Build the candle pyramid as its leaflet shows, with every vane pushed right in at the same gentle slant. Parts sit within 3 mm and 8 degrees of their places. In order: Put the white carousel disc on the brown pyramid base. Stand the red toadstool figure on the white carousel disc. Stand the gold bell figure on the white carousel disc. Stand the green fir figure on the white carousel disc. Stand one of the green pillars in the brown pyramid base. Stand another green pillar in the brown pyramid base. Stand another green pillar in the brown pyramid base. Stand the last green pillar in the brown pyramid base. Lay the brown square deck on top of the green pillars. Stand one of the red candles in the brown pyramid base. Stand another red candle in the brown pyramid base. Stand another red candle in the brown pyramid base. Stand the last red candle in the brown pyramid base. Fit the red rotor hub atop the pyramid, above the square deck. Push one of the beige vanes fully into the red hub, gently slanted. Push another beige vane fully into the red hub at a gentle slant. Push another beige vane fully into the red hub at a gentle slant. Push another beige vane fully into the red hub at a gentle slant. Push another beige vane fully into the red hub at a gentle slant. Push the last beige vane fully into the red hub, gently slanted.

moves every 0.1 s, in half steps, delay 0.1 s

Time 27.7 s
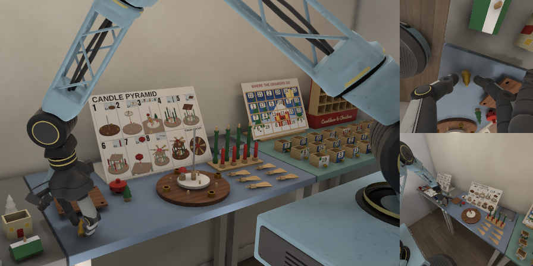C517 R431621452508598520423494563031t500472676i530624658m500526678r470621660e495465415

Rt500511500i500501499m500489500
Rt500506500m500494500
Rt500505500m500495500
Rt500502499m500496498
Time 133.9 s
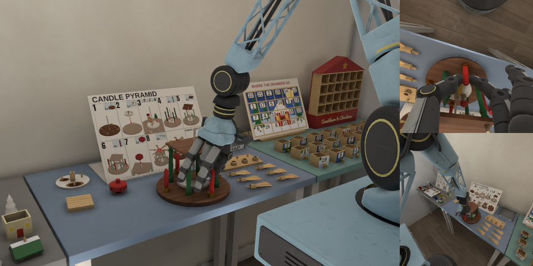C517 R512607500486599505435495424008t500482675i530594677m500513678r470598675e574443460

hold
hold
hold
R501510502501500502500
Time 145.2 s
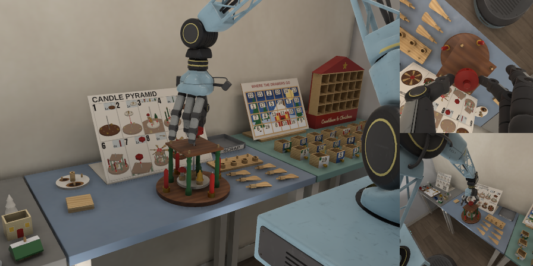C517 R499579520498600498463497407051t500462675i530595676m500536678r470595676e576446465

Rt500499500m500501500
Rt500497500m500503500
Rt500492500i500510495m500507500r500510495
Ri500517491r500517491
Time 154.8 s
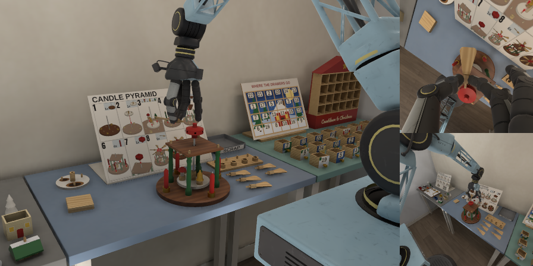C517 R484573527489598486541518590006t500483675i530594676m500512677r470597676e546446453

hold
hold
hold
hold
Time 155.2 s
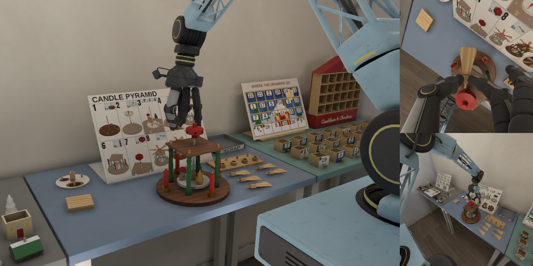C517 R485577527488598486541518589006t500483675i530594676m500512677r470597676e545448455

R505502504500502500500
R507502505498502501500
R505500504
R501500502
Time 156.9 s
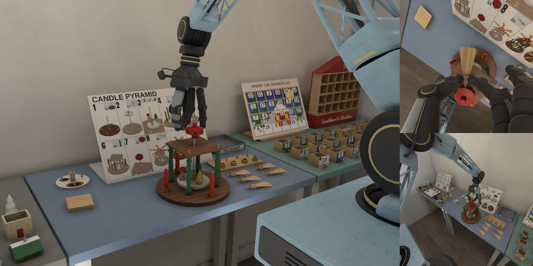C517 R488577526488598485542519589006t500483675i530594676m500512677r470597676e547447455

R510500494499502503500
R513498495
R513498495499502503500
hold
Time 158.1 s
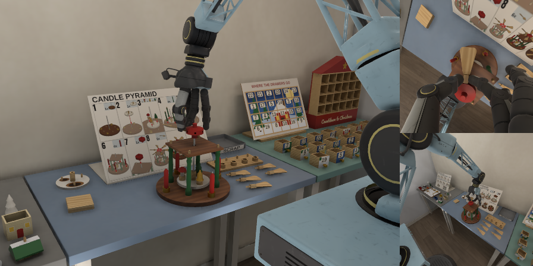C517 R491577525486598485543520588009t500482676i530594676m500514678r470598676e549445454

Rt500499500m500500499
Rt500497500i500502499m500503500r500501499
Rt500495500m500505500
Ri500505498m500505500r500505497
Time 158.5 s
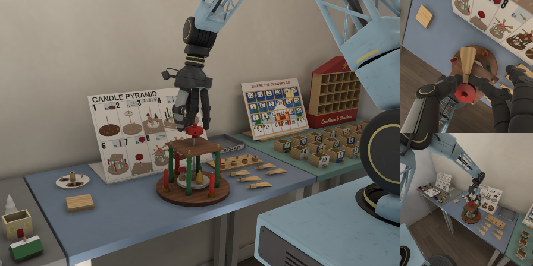C517 R491577525486598485543520588015t500479676i530595675m500517678r470598675e549445454

Rt500498500i500514493r500515491
R501494502i500517491m500502500r500516490
R505472504i500516490r500516489
R515452510500506500500i500515489r500513490
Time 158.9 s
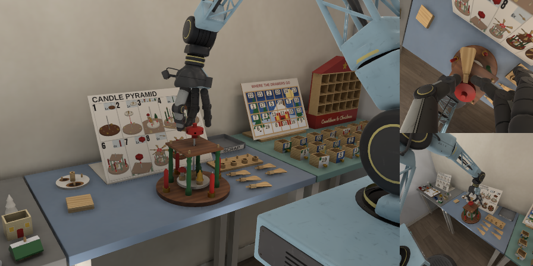C517 R491575526486598484543520588020t500476676i530612667m500520678r470614665e549445453

R548454523502530496500i500512491r500510492
R581478536503556494500i500508493
R598516537503572494500r500503497
R602548535503578494500i500501499
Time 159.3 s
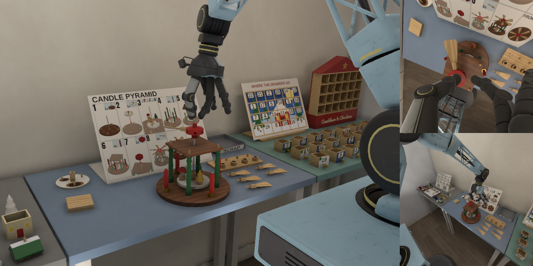C517 R506570532485599491572517567020t500476676i530621660m500520678r470623658e554440449

R599566535504580491500i500503497r500501499
R598572533504580491500i500503497
R595574532502578492500i500505496
R597574531499578491500i500503497
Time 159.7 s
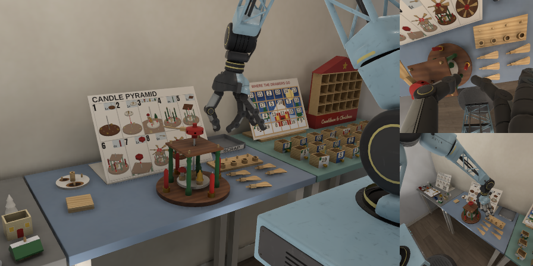C517 R525583538488599500597512522020t500476676i530620661m500520678r470625657e553442451

R595574532498578489500
R595574532498578489500i500504496
R594572533498576492500
R593572532496574493500i500505496
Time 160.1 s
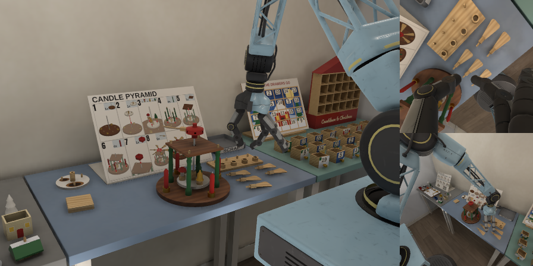C517 R545599546495600503593506464020t500476676i530620661m500520678r470625657e548449459

R588570532496570493500i500505496
R579568528497564495500
R559558518498546497500i500501499
R535546512499528498500i500501499
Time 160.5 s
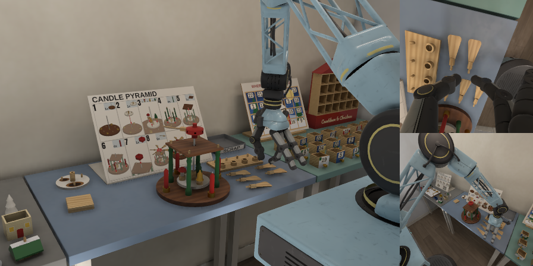C517 R563614552499600500564501423020t500476676i530624658m500520678r470625657e545462472

R515526505499512498500
hold
R502498499502500499500
hold
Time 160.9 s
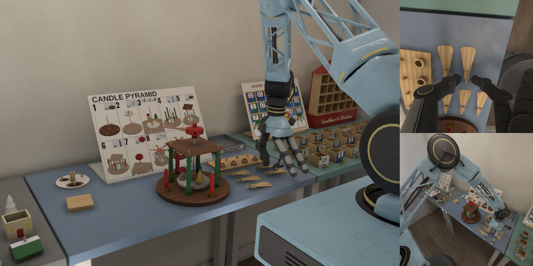C517 R566619553500600499557500418020t500476676i530623658m500520678r470625657e544467476

hold
R499516498
R498530497500498500500
R498532497
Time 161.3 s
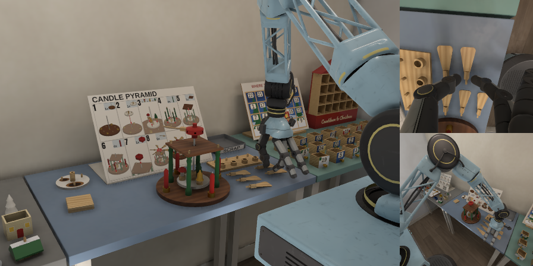C517 R566621553500600500558500418020t500476676i530623658m500520678r470625657e544467477

R501522497
R500512500500500500500
hold
hold
hold
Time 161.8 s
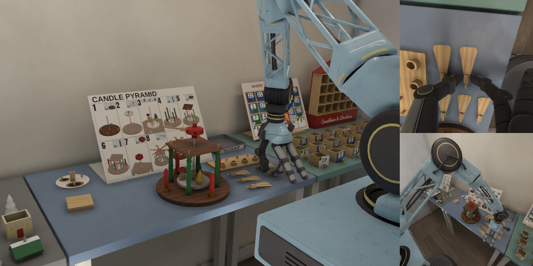C517 R566624553500600500558500419020t500477675i530623658m500521678r470625657e544470479

Rt500502501m500497501
Rt500503501m500496501
Rt500504500m500495500
Rt500505500m500494500
Rt500505500m500494500
Rt500505500m500495500
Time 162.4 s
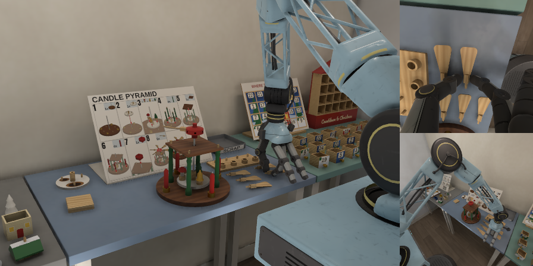C517 R566624553500600500558500419013t500479676i530623658m500516678r470625657e544470479

Rt500505500m500494500
Rt500503499i500501499m500494498r500499501
Rt500508496i500498502m500487494r500496504
Rt500513494i500494505m500480490r500493506
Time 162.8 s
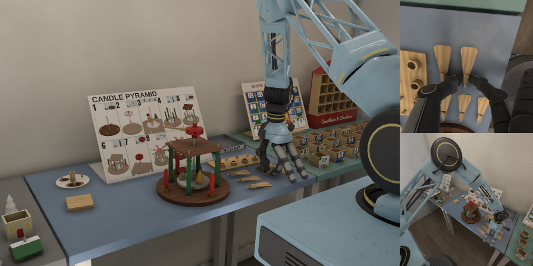C517 R566624553500600500558500419008t500481676i530623659m500513679r470624657e544470479

R498494497t500513494i500491507m500480490r500492506
R493470495497496499500t500513495i500491507r500492506
R470444492500488500500t500513495i500494504r500492506e499460466
R440428484504476502500i500497502r500492505e497446448
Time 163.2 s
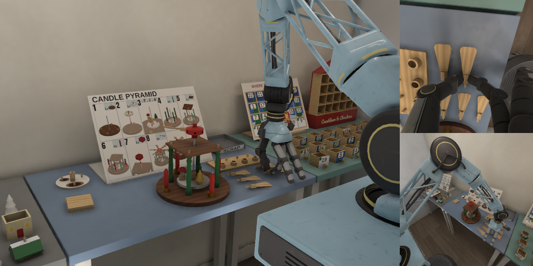C517 R565622552500600500559500419006t500482675i530612668m500512678r470616664e544468477

R417424477504464502500r500492505
R403426476504458502500r500492505
R397430475505456504500r500492505
R397434475503456505500i500502498r500492505
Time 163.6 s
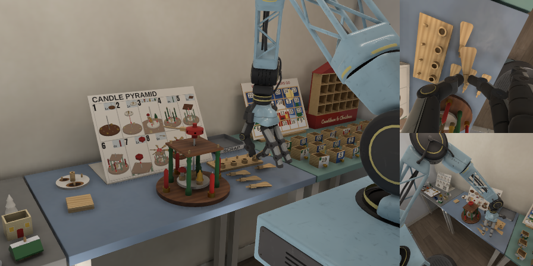C517 R549606548498600503577503436006t500482675i530606672m500512678r470607670e542456465

R397434475503456505500r500491504
R395436476504456507500
R397436475502456508500
R400438475501456506500
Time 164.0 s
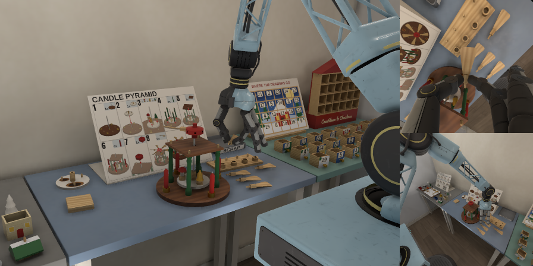C517 R524590542492600505594509468006t500482675i530602674m500512678r470595676e542446451

R403442476501458506500
R410446476500462507500
R426462481500468507500
R446486487500476504500
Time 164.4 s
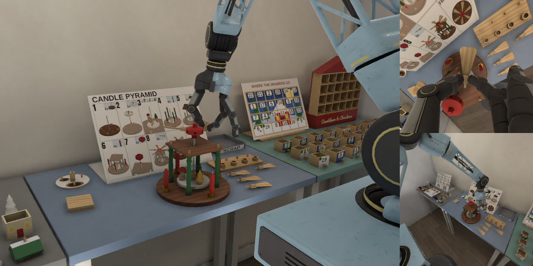C517 R504578537487599503599513498006t500482675i530602674m500512678r470595676e542443446

R468502493499486503500
hold
R498502501
hold
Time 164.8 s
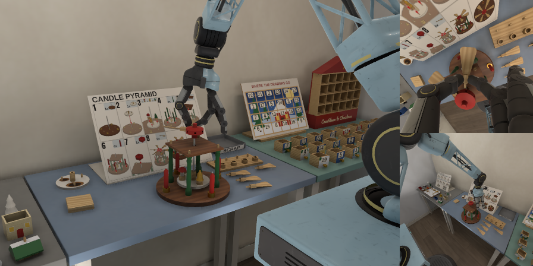C517 R498578535485599501599514507006t500482675i530602674m500512678r470595676e541444446

R500500500
R502498499
R503498498499498503500
R504498500
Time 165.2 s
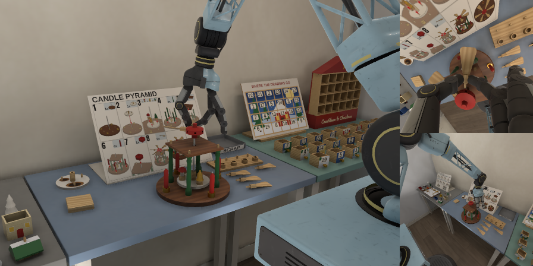C517 R498578535485599501599515507006t500482675i530602674m500512678r470595676e541444446

hold
hold
hold
R500500493
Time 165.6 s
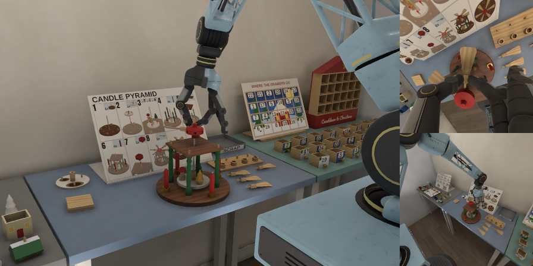C517 R499577535484599501598516508006t500482675i530602674m500512678r470595676e542443446

R501500486501498497500
R500498484
R501498486
hold
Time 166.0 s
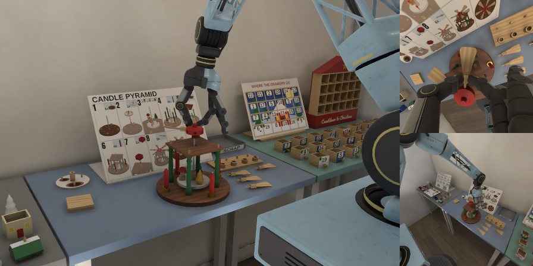C517 R499577533485599501599515508006t500482675i530602674m500512678r470595676e542443445

hold
hold
hold
R500500496
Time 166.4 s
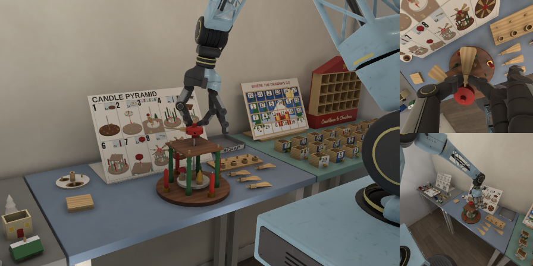C517 R499577532485599501599515508006t500482675i530602674m500512678r470595676e543442444

R500500488501500497500
R499500487
R500500488501502497500
R500502493499502498500
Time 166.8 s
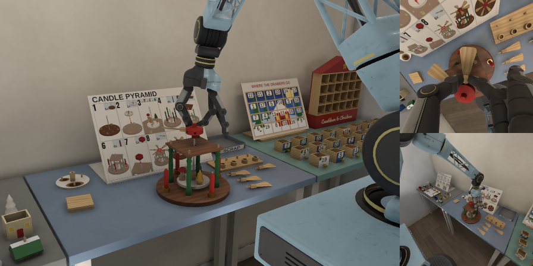C517 R499577530486599501599513508006t500482675i530602674m500512678r470595676e542441443

hold
hold
hold
Rt500506498i500503498m500490496
Rt500501500i500501500m500499500
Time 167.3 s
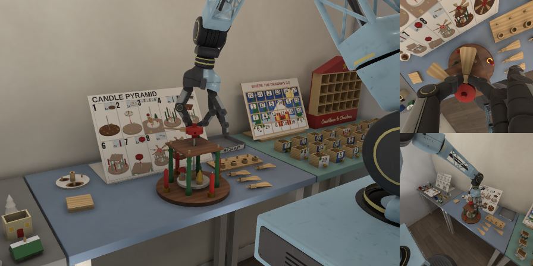C517 R499577529487599501599513508006t500482675i530602674m500512678r470595676e542441442

Rt500499500m500501500
hold
Rt500499499m500500499
Rt500499500m500501500r500502499
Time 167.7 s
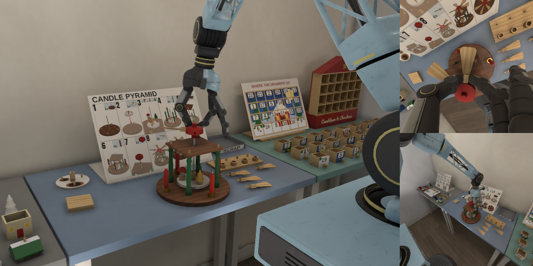C517 R499577529487599501599513508010t500481676i530602674m500514678r470595676e542441442

Rt500494500i500505497m500506500r500507497
Rt500493500i500513491m500508499r500518491
Rt500495500i500511493m500506500r500520488
Rt500499500i500513490m500502500r500517488
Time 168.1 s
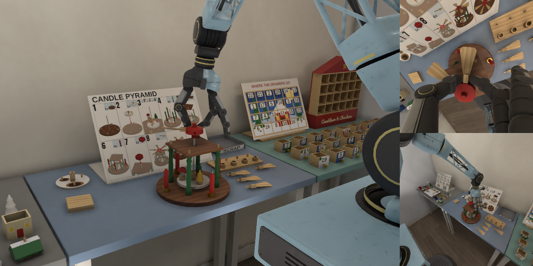C517 R499578529487599501599513508018t500477676i530607671m500519678r470603672e542441442

R504486500500502500500t500502500i500511491r500512490
R515462498500506500500i500509492r500509493
R545458494501526497500i500509492
R587480491499556494500i500505496
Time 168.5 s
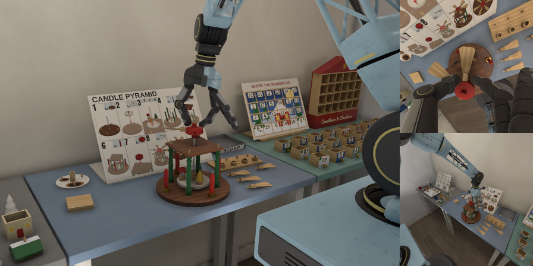C517 R501573529487599502599513504021t500476675i530619662m500521678r470623658e544438438

R614510489495578491500i500505496
R623528488494584490500i500504496
R620540488494582490500i500502498
R611552488495578491500i500502498
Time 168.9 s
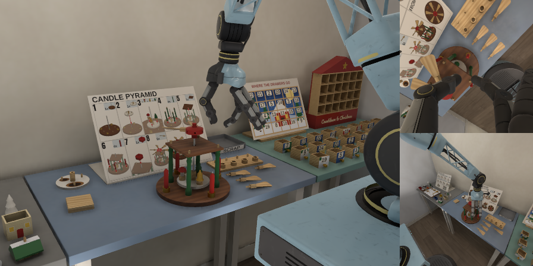C517 R522574527493600503590507456020t500477675i530623659m500521678r470624657e546436435

R596566490494566494500i500504496
R575580493494552494500e482528545
R553588495495536496500e480536553
R530592496498520497500e477540555
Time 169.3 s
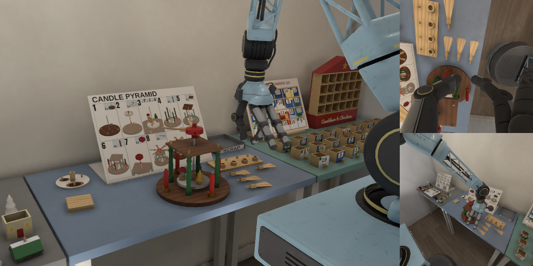C517 R544590524499600500555501416020t500477675i530622659m500521678r470624657e542442443

R513594499499510498500e478544557
R504594500e481546558
R502586499
R499570498
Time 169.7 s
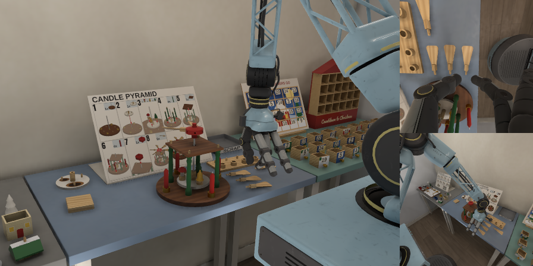C517 R547611524500600499549499413020t500477675i530622659m500521678r470624657e538452456

R500548500
R500522500
hold
hold
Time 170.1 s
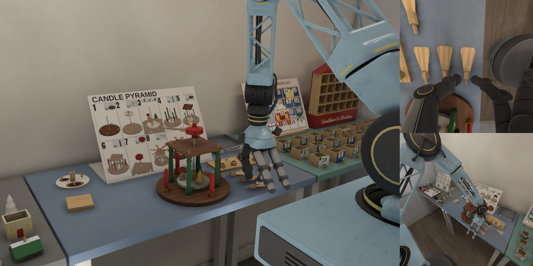C517 R547619524500600499549499413020t500477675i530622659m500521678r470624657e537455460

hold
R499514498
R500526496
R500528496
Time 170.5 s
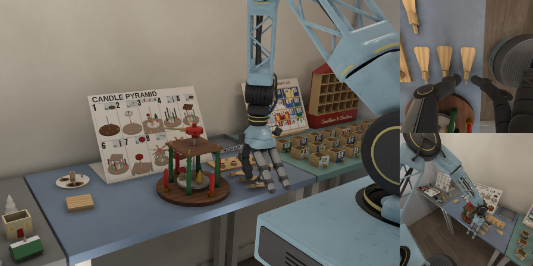C517 R547621524500600499549500413020t500477675i530622659m500521678r470624657e537457461

R500522500503500501500
R500512500
R500504500500500500500
Rt500500501
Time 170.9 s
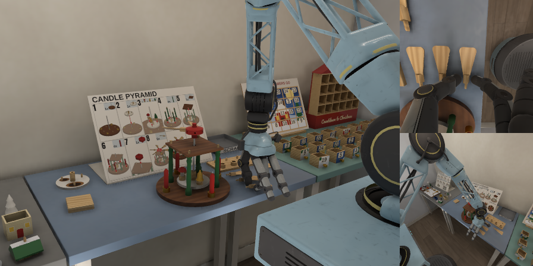C517 R547624524500600501549501413020t500477675i530622659m500520678r470624657e537458463

Rm500501501
Ri500502498m500499501
Rt500504500m500496500
Rt500505500m500495500
Rm500494500
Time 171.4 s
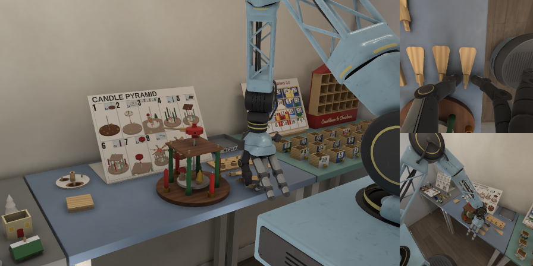C517 R547624524500600500549500413017t500478676i530621660m500519678r470624657e537458463

Rt500505500m500495500
Rt500505500m500495500
Rt500502500m500494500
Rt500504498m500493497r500499501
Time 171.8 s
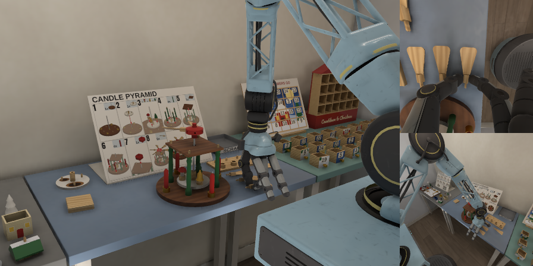C517 R547624524500600501549501413010t500481676i530621660m500515679r470624657e537458463

Rt500509496i500499501m500486493r500494505
Rt500514494i500495504m500480490r500493506
R499500498i500492506r500492506
R499478498i500492506r500492506
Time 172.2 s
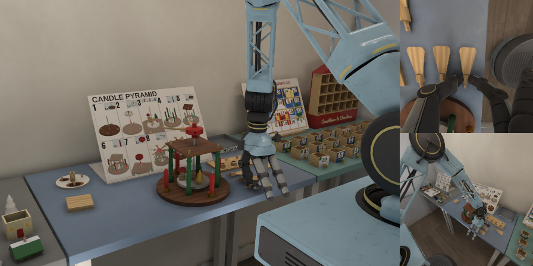C517 R546624524500600500549501413007t500482675i530619662m500512678r470620661e537458463

R497448499i500492506r500492506
R489412502501500502500i500492505r500492505
R477390504503498501500i500494504r500492505
R455384506505498501500i500498501r500492505
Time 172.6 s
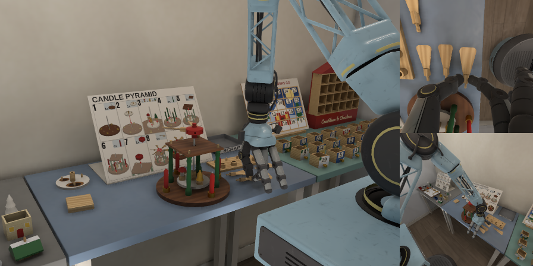C517 R546614524499600501549501413006t500483675i530609669m500512678r470610668e538452456

R435388508507496500500i500496502r500492505
R420400510510496501500
R409412511511494503500
R405424512511494503500i500496502r500498501
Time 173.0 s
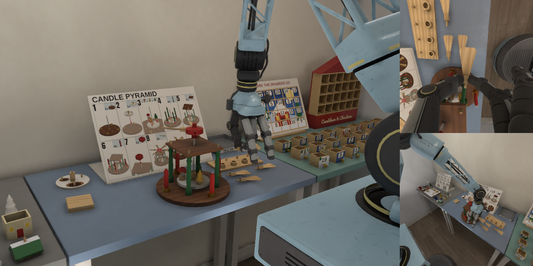C517 R533591525498600506551507414006t500483675i530603673m500512678r470601674e538441438

R411436510511494503500
R431462508508496502500i500496502
R455488506505498501500e494500494
R477502504i500497501r500499500e499500503
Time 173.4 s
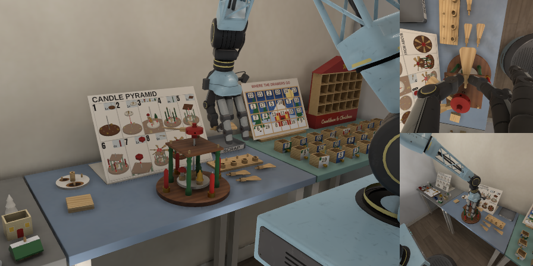C517 R514577528496599514554514417006t500483675i530599675m500512678r470599675e535439429

Re501500502
R499500498i500497501r500498500
Rr500497501
R500500500501500502500
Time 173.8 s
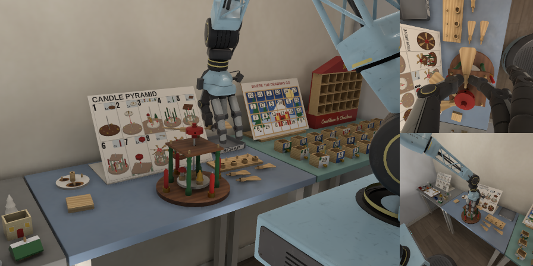C517 R512577528495599515554515417006t500483675i530596676m500512678r470597675e535439429

R494500497499498503500
R486500492
R485502490
R487500489
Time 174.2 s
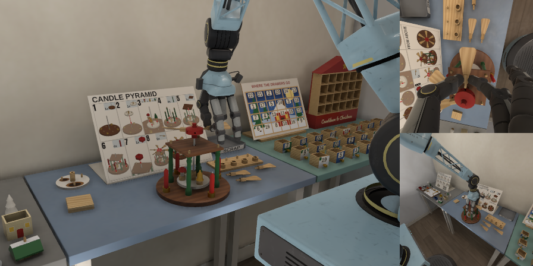C517 R511578527494599514555515418006t500483675i530595676m500512678r470595676e535438429

hold
R497500499
hold
R500500500
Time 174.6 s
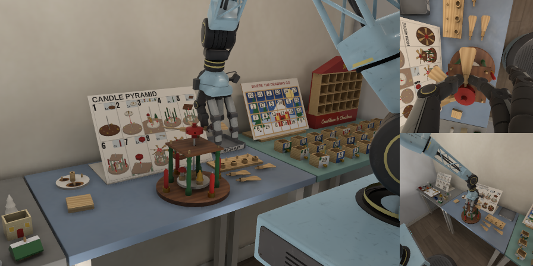C517 R509578526494599514555515418006t500483675i530595676m500512678r470595676e535438428

hold
R496500498
R489500493
R487498489
